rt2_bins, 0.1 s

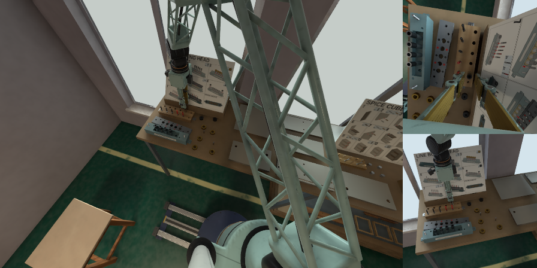R 649 559 112, 0 0 -100, 100 1 0, 32. Base. Camera 46 233 781, 51 18 -84, 33 -94 0

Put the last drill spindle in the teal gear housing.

0 128 128 123 128 128 128 208 128 128 128
